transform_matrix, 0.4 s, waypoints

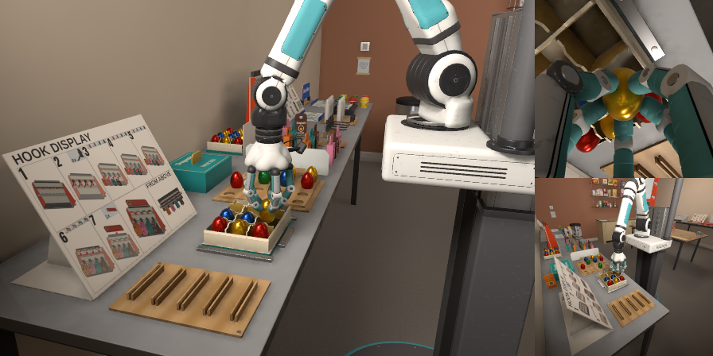R 411 145 97, 0 -1 -100, 2 100 -1, 29, tips 0 -21 146, 19 -6 146, 13 18 146, -14 19 146, -23 -7 146. Base. Camera 170 1031 467, 25 -91 -32, -96 -27 1
matrix: -1.000 0.020 0.000 0.411 0.020 1.000 -0.008 0.145 0.000 -0.008 -1.000 0.097; gripper: 0.029; thumb: 0.000 -0.021 0.146; index: 0.019 -0.006 0.146; middle: 0.013 0.018 0.146; ring: -0.014 0.019 0.146; little: -0.023 -0.007 0.146
base: 0.000 0.000 0.000

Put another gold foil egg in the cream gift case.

matrix: -1.000 0.020 -0.001 0.411 0.020 1.000 -0.001 0.145 0.001 -0.001 -1.000 0.074; gripper: 0.014; thumb: 0.000 -0.013 0.142; index: 0.008 -0.002 0.141; middle: 0.005 0.008 0.140; ring: -0.007 0.009 0.140; little: -0.011 -0.003 0.141
